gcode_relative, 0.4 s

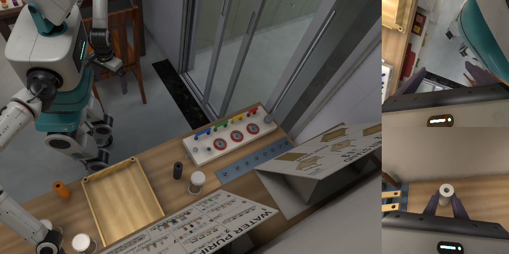R 168 -873 96, 12 -67 -73, -98 -18 0, 37. L 242 -40 228, 0 0 -100, -84 54 0, 128. Base. Camera 464 -834 1164, 11 52 -85, 99 -6 9

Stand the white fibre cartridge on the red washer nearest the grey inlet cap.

T1 G91 G1 X19.5 Y63.9 Z45.8 A0.4 B-0.2 C8.6 S29.2
